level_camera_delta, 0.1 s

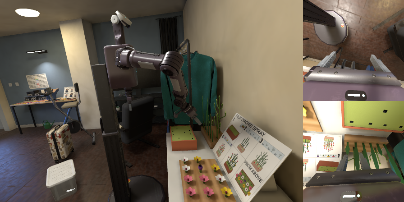R 284 418 962, 58 81 6, -12 1 99, 36. L -255 404 1447, 0 100 0, -14 0 99, 110. Base. Camera 614, -2 24 97, 99 10 0

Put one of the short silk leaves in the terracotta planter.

R530530488501513497500 L500500500500500500500 B500500500
